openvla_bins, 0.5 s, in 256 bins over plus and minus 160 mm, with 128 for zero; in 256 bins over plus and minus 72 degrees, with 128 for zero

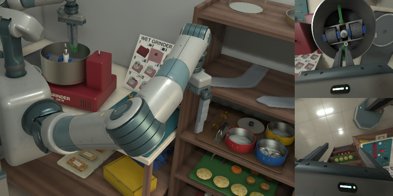R 109 57 1100, -7 84 53, -60 -46 66, 128. L -373 -269 1812, -7 85 53, -95 -21 22, 11. Base. Camera 1012, 7 -84 -53

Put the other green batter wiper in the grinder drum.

128 128 128 128 128 128 255 125 133 135 128 128 128 0 128 128 128
